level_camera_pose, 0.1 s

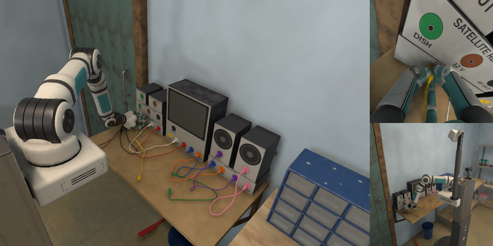R -201 806 1227, 63 42 66, 60 27 -75, 7, tips 0 -10 146, 9 -3 146, 5 9 146, -8 11 147, -13 -4 146. Base. Camera 853, 4 55 83, 100 -7 0
R450702557563542566560527425007t500500500i500500500m500500500r500500500l500500500 B500500500

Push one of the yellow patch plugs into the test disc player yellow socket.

R450702558563542566560528425000t500506493i489503488m493489488r508487487l514504488
